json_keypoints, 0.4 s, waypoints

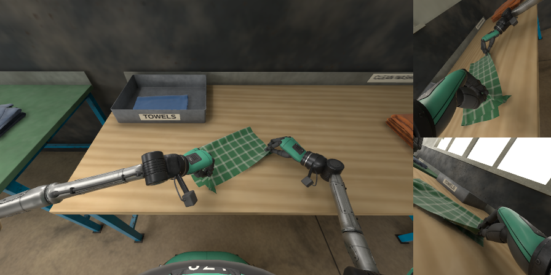R 525 -266 23, 47 46 -75, 60 45 66, 0, tips 13 48 124, 23 51 126, 2 49 126, -13 47 121, -28 49 110. L 378 1 81, 13 -15 -98, -63 75 -20, 0, tips 14 -44 123, 23 -52 126, 4 -50 125, -12 -51 121, -28 -53 109. Base. Head 0 45. Camera 106 0 569, 67 0 -74, 0 -100 0
{"right": {"points": [468.3, -322.0, 113.0, 519.2, -270.9, 16.5, 531.3, -261.9, 29.7], "thumb": [12.8, 48.2, 123.9], "index": [22.8, 50.7, 125.8], "middle": [1.7, 48.9, 125.7], "ring": [-12.6, 47.0, 121.4], "little": [-27.9, 49.3, 109.6]}, "left": {"points": [361.8, 19.1, 198.4, 371.6, 8.1, 78.9, 384.2, -6.9, 83.0], "thumb": [13.9, -43.9, 123.2], "index": [22.6, -51.6, 126.0], "middle": [3.7, -50.1, 125.4], "ring": [-12.3, -50.8, 121.2], "little": [-27.6, -52.8, 109.1]}, "base": [0.0, 0.0, 0.000], "head": [0.001, 0.781]}

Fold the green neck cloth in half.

{"right": {"points": [468.4, -322.0, 113.2, 519.2, -270.9, 16.7, 531.4, -261.7, 30.1], "thumb": [20.6, 85.2, 103.0], "index": [17.8, 26.7, 113.6], "middle": [4.5, 37.7, 118.7], "ring": [-12.5, 46.6, 121.2], "little": [-27.8, 50.1, 109.6]}, "left": {"points": [369.7, 17.1, 198.2, 374.4, 12.4, 77.2, 394.3, -13.7, 83.7], "thumb": [14.0, -29.8, 124.2], "index": [23.2, -63.8, 127.1], "middle": [3.2, -64.8, 127.4], "ring": [-12.8, -63.6, 122.3], "little": [-28.1, -65.0, 110.1]}, "base": [0.2, -0.1, 0.000]}
